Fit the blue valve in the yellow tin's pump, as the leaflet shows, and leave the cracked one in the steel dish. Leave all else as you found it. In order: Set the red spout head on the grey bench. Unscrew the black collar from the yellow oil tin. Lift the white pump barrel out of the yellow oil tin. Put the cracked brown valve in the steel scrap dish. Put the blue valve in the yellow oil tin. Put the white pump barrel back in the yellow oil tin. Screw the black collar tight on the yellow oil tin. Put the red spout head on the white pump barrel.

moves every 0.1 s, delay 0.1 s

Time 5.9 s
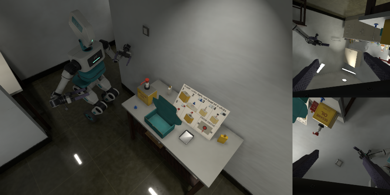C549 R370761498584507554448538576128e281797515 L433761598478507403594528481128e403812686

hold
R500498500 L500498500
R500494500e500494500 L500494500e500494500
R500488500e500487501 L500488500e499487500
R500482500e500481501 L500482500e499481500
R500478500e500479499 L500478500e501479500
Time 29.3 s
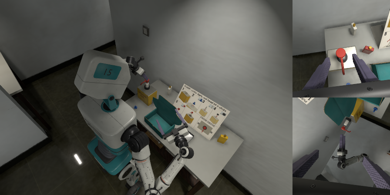C549 R532718405468507595413538468128e508759303 L497734513537587534567500426064e408711510

hold
L503508503
L506515506
L507519508
L508520509
L509521509
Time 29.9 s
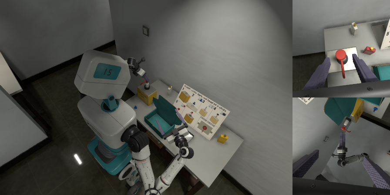C549 R532718405468507595413538468128e508759303 L499739515537587534567500426064e408713510

L509520509
L508517507
L505514506
L503507503
L501502501
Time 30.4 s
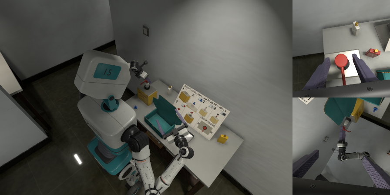C549 R532718405468507595413538468128e508759303 L503749519537587533567500426064e409717509

hold
L500500500500500500460
L500500500500500500460
L500500500500500500460
hold
L500500500500500500460
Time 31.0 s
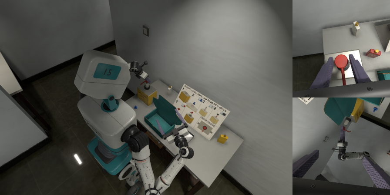C549 R532718405468507595413538468128e508759303 L503750519537587534567500426036e409717509

L500500500500500500490
L500500500500500500490
L500500500500500500490
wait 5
L500490500
L500480500
L500471500
L498472499
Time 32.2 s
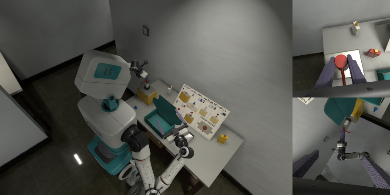C549 R532718405468507595413538468128e508760303 L503747520537587533567500426034e409716509

L496486498
L492496496
L482511491
L473526486
L468536483500501500500
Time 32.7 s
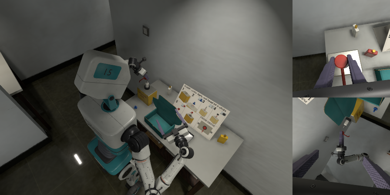C549 R532718405468507595413538468128e508759303 L499741517537586534567500426034e407713510

L467539483
L468540484
L470541487499501501500
L474544492
L478546496
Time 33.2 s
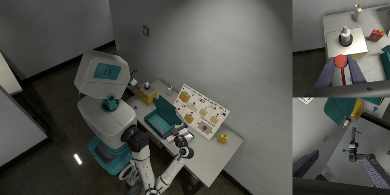C549 R532718405468507595413538468128e508759303 L482762509538586534566500425034e386721507

L482549501
L485550504
L487548506500501500500
L490545506
L494538503
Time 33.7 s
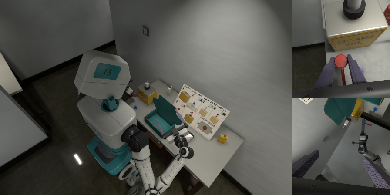C549 R532718405468507595413538468128e508759303 L472788510538587533565500424034e373726502

L498529501
L500515500
L500505499
hold
hold
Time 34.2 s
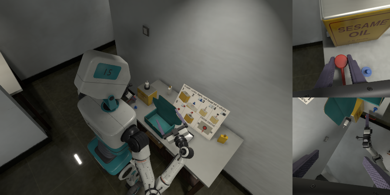C549 R532718405468507595413538468128e508759303 L471801511538587533565500424034e372729500

L500508500
L500516500499500501500
L499518500
L500514500
L500511500
